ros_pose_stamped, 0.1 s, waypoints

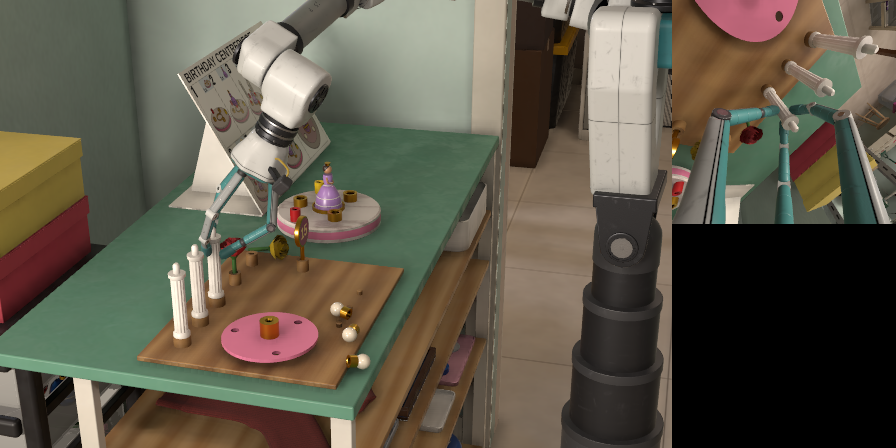R 587 240 104, 45 15 -88, 84 28 47, 16, tips 0 -14 198, 13 8 198, -11 7 198. Camera -169 1614 813, 34 -85 -40, -93 -37 -2
pose: {position: {x: 0.5875, y: 0.2404, z: 0.1037}, orientation: {x: 0.567, y: 0.787, z: 0.198, w: 0.142}}
gripper: {position: 0.0156}
thumb: {thumb_x: 0.0000, thumb_y: -0.0144, thumb_z: 0.1980}
index: {index_x: 0.0128, index_y: 0.0080, index_z: 0.1985}
middle: {middle_x: -0.0113, middle_y: 0.0065, middle_z: 0.1984}

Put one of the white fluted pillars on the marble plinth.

pose: {position: {x: 0.5875, y: 0.2404, z: 0.1337}, orientation: {x: 0.568, y: 0.786, z: 0.199, w: 0.142}}
gripper: {position: 0.0011}
thumb: {thumb_x: 0.0000, thumb_y: -0.0046, thumb_z: 0.1953}
index: {index_x: -0.0008, index_y: -0.0001, index_z: 0.1934}
middle: {middle_x: 0.0012, middle_y: -0.0008, middle_z: 0.1936}
